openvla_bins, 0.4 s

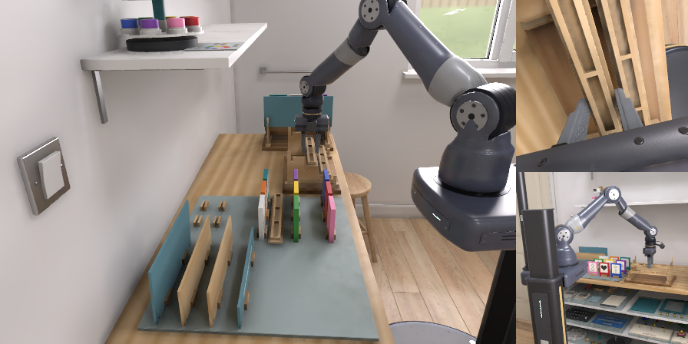R 184 -79 1359, 2 92 40, 100 1 -8, 36. Base. Camera 581, -2 -91 -40

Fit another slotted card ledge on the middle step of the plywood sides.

128 129 128 128 128 128 118 128 128 128
